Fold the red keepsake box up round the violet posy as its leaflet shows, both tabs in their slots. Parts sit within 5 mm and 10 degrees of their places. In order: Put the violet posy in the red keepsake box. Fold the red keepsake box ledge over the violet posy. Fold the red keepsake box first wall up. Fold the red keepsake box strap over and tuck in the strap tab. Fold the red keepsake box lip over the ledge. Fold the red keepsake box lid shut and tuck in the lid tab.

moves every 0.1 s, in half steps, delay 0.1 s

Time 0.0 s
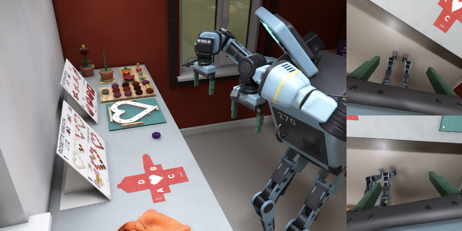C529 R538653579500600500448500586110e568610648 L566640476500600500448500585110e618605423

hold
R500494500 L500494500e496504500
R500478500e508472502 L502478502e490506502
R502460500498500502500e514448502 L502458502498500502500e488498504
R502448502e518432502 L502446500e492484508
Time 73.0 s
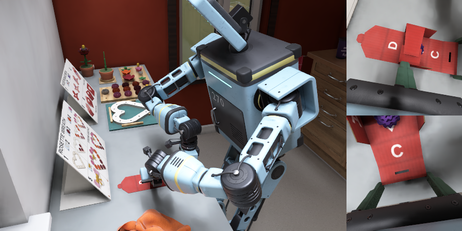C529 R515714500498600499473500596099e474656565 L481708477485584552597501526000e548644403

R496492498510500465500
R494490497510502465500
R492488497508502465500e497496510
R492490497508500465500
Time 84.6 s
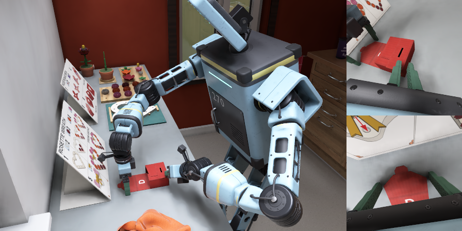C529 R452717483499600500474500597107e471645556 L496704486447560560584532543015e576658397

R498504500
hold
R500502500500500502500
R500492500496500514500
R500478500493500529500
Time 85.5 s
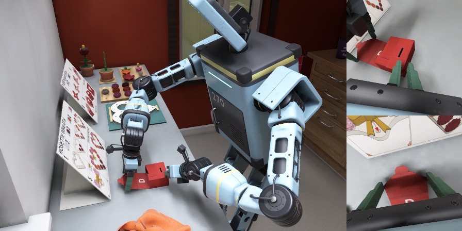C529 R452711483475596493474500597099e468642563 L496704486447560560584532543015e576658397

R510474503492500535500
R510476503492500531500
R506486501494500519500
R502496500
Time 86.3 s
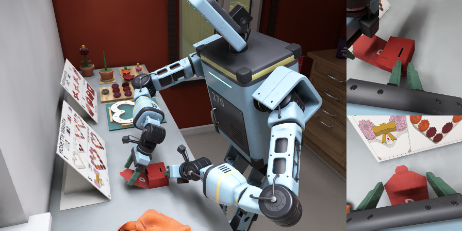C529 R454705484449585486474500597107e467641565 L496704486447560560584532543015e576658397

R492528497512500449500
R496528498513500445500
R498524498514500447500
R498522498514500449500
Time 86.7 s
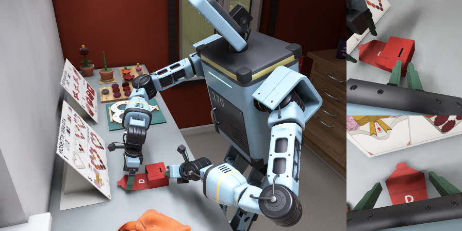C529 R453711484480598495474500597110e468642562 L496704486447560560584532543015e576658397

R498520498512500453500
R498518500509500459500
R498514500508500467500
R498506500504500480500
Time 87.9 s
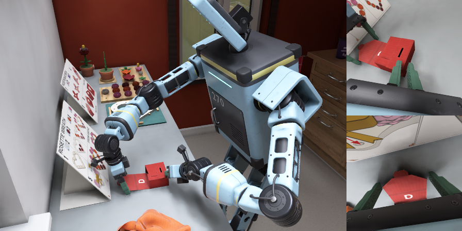C529 R452716484524597506474500597110e475644546 L496704486447560560584532543015e576658397

R500502498500500500492
hold
R500500498500500500492
R500500500500500500492
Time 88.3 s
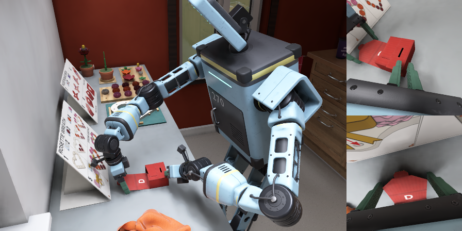C529 R452716484523597506474500597099e475644546 L496704486447560560584532543015e576658397

hold
R500502500500500500492
R498502500500500502500
R498498500496500516492
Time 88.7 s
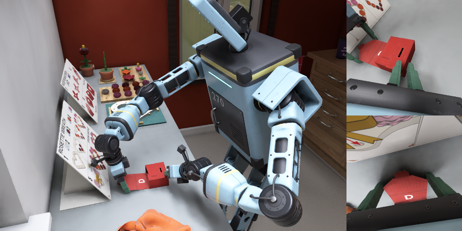C529 R452716484523597506474500597099e475644546 L496704486447560560584532543015e576658397

R498494500493500529500
R498492500492500535500e471488555
R498492500492500535500e477484544
R500492500492500535500
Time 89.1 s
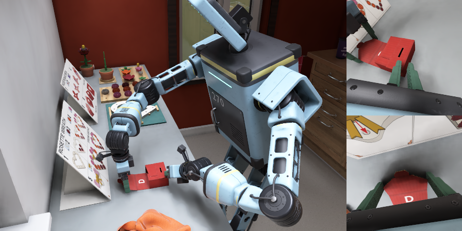C529 R452715484502600501474500597099e471644555 L496704486447560560584532543015e576658397

R500490500492500535500
R502490500492500535500
R504490500492500535500
R506492501492500535500
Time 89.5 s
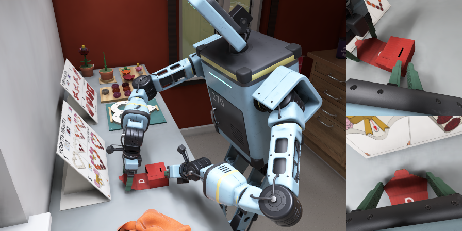C529 R452712484475597493474500597099e468642562 L496704486447560560584532543015e576658397

R506492503492500533500
R508492503492500533500
R508492501492500531500e500500498
R508498501496500520500
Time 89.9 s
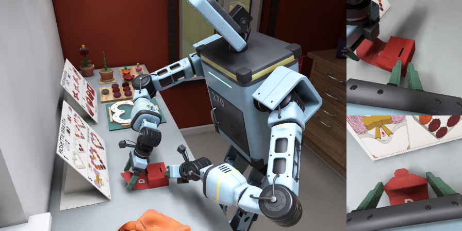C529 R453710484450586487474500597099e467642565 L496704486447560560584532543015e576658397

R504500498
hold
hold
R514498502503500492507
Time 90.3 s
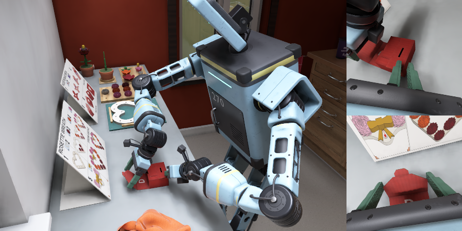C529 R454710484445582485474500597099e467642564 L496704486447560560584532543015e576658397

R524494505504500484500
R528496505507500475500
R528498505510498467500
R527502507510496463500
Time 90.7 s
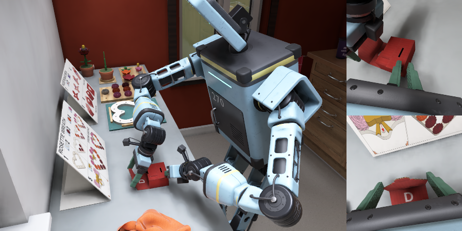C529 R458708485455589489476500597099e467641565 L496704486447560560584532543015e576658397

R527506507509498461500e498494502
R527510507511498461500 L502512498
R524510505510498463500
R524516505508500463500
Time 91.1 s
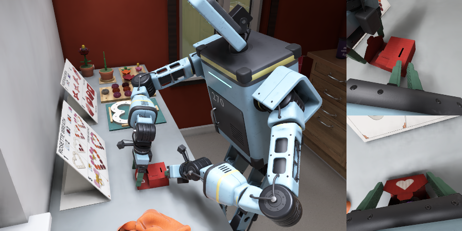C529 R463709487480598495474499597100e467640565 L496704486447560560584532543015e576658397

R522516505508502465500
R514510500505502476500
R506504497
hold
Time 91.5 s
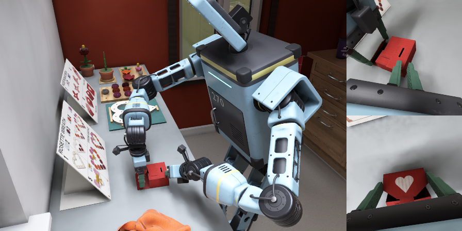C529 R466712488499600501473498596099e468642563 L496704486447560560584532543015e576658397

hold
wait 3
R500500496
R493494493
R485488492
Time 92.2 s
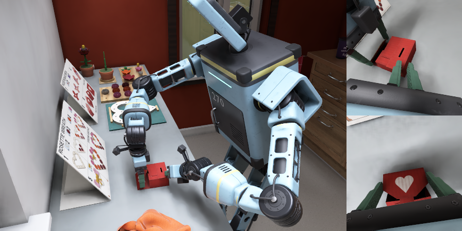C529 R466712488499600501473498596099e468642563 L496704486447560560584532543015e576658397

R477486491
R473490491
R471492493
R473494493
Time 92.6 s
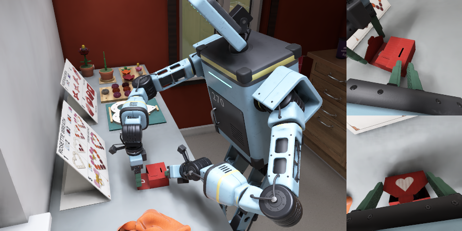C529 R463709486500600500474500597100e468641562 L496704486447560560584532543015e576658397

R482498496
hold
hold
R496500502
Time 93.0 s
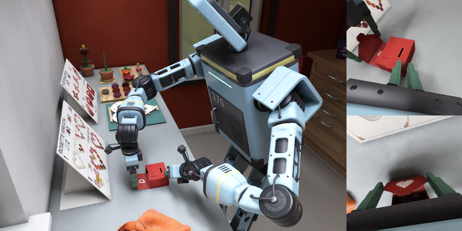C529 R459708485501600500475500597099e468641561 L496704486447560560584532543015e576658397

R496502502500500502511
hold
R498502502
hold
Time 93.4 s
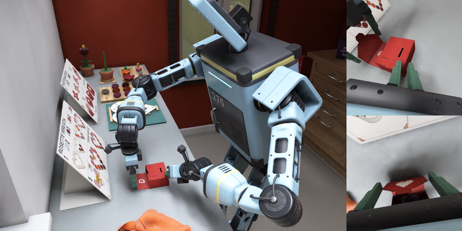C529 R459708485500600500475500597110e468641561 L496704486447560560584532543015e576658397

R500496500500496500500
R496478498498474498500
R494458497498452496460e492470503
R492458497498442496500e492468501
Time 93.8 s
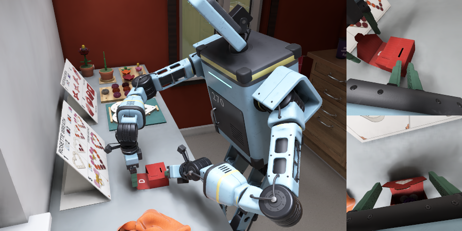C529 R459707485500600500467500594110e467640562 L496704486447560560584532543015e576658397

R492468497498440498500e494476501
R494476499498440498500e496484500
R494476499498440496500e496484500
R492476497498442496500
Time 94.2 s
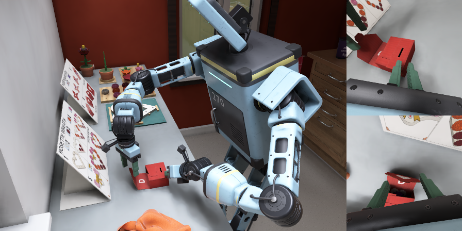C529 R458699485503600499430502571070e466634562 L496704486447560560584532543015e576658397

R494480497498440496460
R492484497496440498460
R490490497496440498460
R488494497498440498462
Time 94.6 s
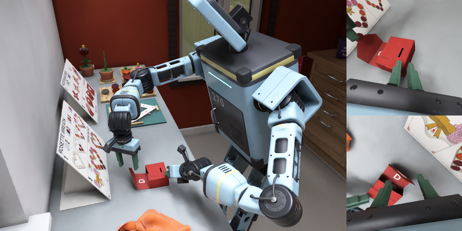C529 R456694485506600499406505534052e465632561 L496704486447560560584532543015e576658397

R488498497498440496500
R488500497498440496500e504490486
R488500497498444498500
R492498497498466500500
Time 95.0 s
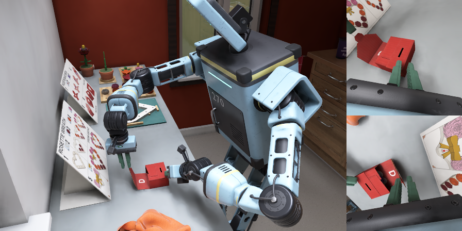C529 R454694484508600501400508495014e466631559 L496704486447560560584532543015e576658397

hold
hold
R500510502502502496500
R500520504503502494500
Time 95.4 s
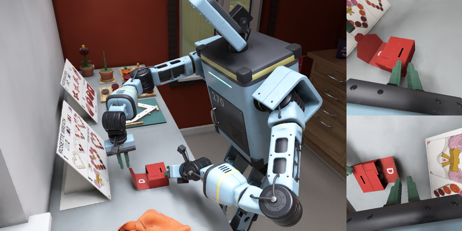C529 R453693484508600502404508475014e466630558 L496704486447560560584532543015e576658397

R502524502500502496500
R502520502
R502514502
R502510500
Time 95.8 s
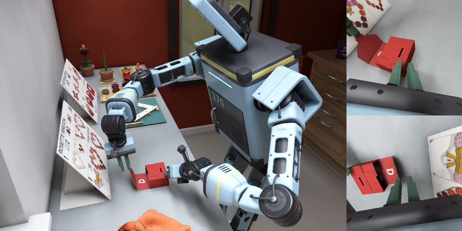C529 R453697484511599502404511476014e467633557 L496704486447560560584532543015e576658397

R504506500
R506506501
R508506501
R512508503
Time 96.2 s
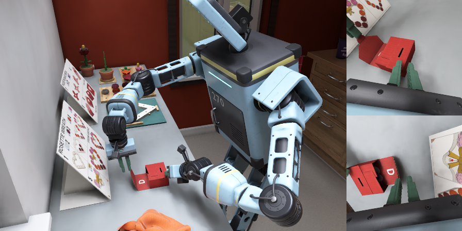C529 R454698485511599502404511476014e467633558 L496704486447560560584532543015e576658397

R514508504
R514508504
R514508502
R512510501
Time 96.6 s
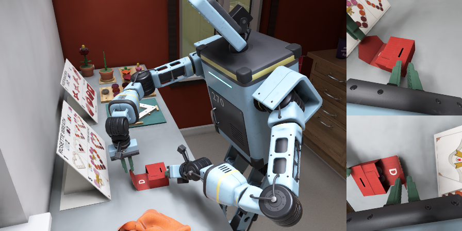C529 R457700485511599502404511476014e467634559 L496704486447560560584532543015e576658397

R510514501
R508518503500500500495
R508518503
R508514501
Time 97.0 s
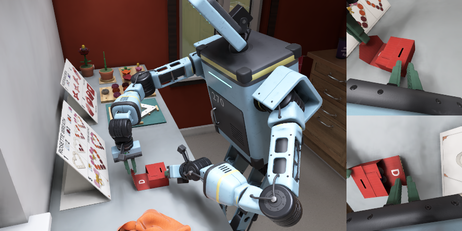C529 R459702486511599502404511476014e467636560 L496704486447560560584532543015e576658397

R504508500
R502504500
hold
hold
